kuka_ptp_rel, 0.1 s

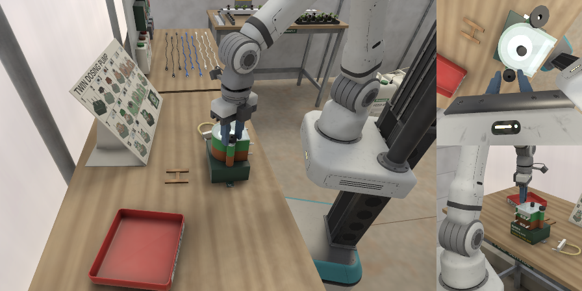R joints -37 15 112 -1 53 80, 424 275 163, 0 -1 -100, -67 -74 0, 35. Torso joints 484. Base. Camera 388 801 575, 10 -76 -64, -99 -16 3

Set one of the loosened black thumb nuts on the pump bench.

PTP_REL {A1 0.00, A2 0.03, A3 -0.02, A4 0.00, A5 0.01, A6 0.12}
GRIP(17.1)
